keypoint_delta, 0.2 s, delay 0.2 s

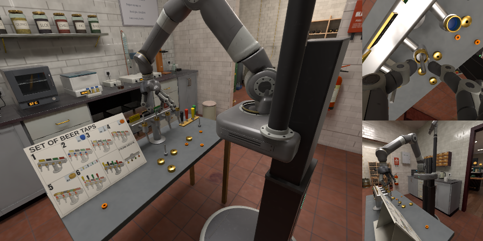R -168 343 915, 8 100 0, 100 -8 -2, 17, tips 0 -21 176, 30 106 170, 0 19 178, -30 106 171. Base. Camera 1392, -3 42 91, 100 6 0

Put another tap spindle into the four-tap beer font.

R506483491494500500503500499t500500500i500518487m500501500r500517487 B500500500
